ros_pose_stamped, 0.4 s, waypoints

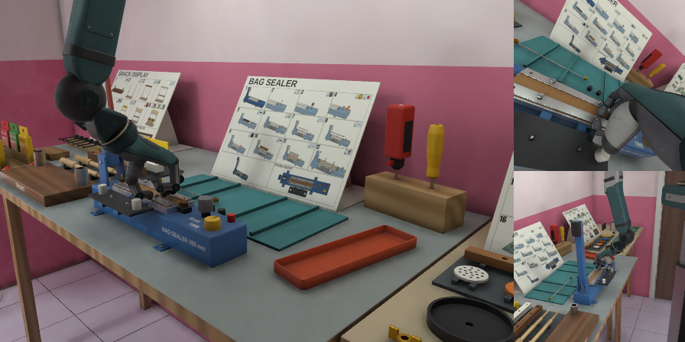R 300 -317 868, 12 3 -99, 42 -91 2, 4, tips 18 33 106, 18 61 108, 6 43 73. Base. Camera -499 -459 1138, 96 -5 -26, -6 -100 -1
pose: {position: {x: 0.2996, y: -0.3167, z: 0.8682}, orientation: {x: -0.974, y: -0.217, z: -0.063, w: 0.002}}
gripper: {position: 0.0038}
thumb: {thumb_x: 0.0179, thumb_y: 0.0334, thumb_z: 0.1062}
index: {index_x: 0.0183, index_y: 0.0612, index_z: 0.1079}
middle: {middle_x: 0.0064, middle_y: 0.0433, middle_z: 0.0734}
base: {forward: 0.0000, left: 0.0000, turn_left: 0.000}

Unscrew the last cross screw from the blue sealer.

pose: {position: {x: 0.3312, y: -0.2897, z: 0.8850}, orientation: {x: -0.958, y: -0.283, z: -0.046, w: 0.014}}
gripper: {position: 0.0118}
thumb: {thumb_x: 0.0170, thumb_y: 0.0277, thumb_z: 0.1071}
index: {index_x: 0.0173, index_y: 0.0658, index_z: 0.1079}
middle: {middle_x: 0.0064, middle_y: 0.0433, middle_z: 0.0742}
